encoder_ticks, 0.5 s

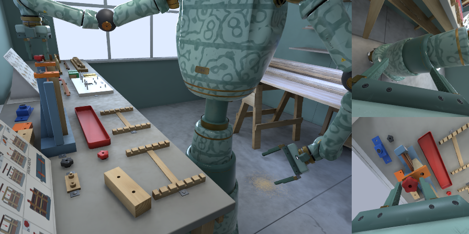R joints 51 46 -3 50 83 -135 153, 461 -607 1110, 0 0 -100, -78 63 0, 48. L joints 1 46 -111 58 -112 -62 38, -7 276 739, 30 -72 -62, -45 -68 58, 110. Torso joints 500. Base. Camera 814 428 1258, -72 -58 -39, -64 77 4
2629,2575,2010,2622,2987,516,3785,48,2058,2570,786,2704,778,1348,2475,110,500,0,0,2048

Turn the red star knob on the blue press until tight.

2618,2590,1982,2635,3011,534,3109,49,2058,2569,786,2703,778,1347,2476,110,500,0,0,2048
